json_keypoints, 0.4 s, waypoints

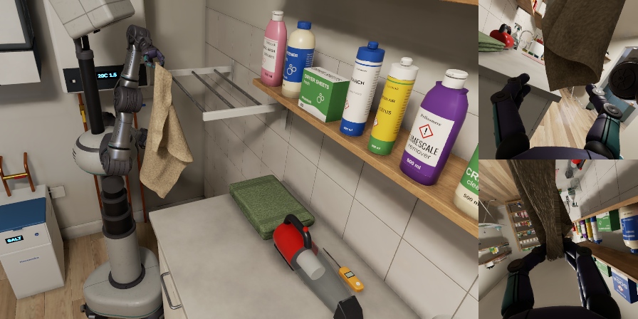R 185 -253 529, 18 -92 -36, 98 13 15, 1, tips 0 -14 95, 8 -3 95, -8 1 97. L 205 -132 85, -10 -96 25, -89 19 41, 65, tips 0 39 96, 8 -38 97, -8 -38 97. Camera -66 -1328 843, 40 76 -51, 90 -43 6
{"right": {"points": [163.9, -143.3, 572.6, 174.5, -254.7, 527.8, 195.5, -251.9, 531.0], "thumb": [0.0, -13.8, 95.2], "index": [7.6, -2.8, 94.8], "middle": [-7.6, 0.7, 96.9]}, "left": {"points": [216.3, -16.1, 55.1, 166.6, -123.6, 102.0, 242.6, -140.1, 67.3], "thumb": [0.0, 38.6, 96.3], "index": [7.6, -37.8, 96.8], "middle": [-7.6, -37.8, 96.8]}}

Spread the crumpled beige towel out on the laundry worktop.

{"right": {"points": [163.9, -143.3, 572.9, 175.1, -254.5, 528.2, 194.8, -252.0, 531.1], "thumb": [0.0, 5.3, 85.6], "index": [7.6, -14.5, 87.5], "middle": [-7.6, -15.3, 87.0]}, "left": {"points": [220.5, -30.1, 33.5, 183.6, -118.3, 117.6, 235.8, -153.5, 60.7], "thumb": [0.0, 38.8, 96.3], "index": [7.6, -37.5, 96.6], "middle": [-7.6, -37.5, 96.6]}}
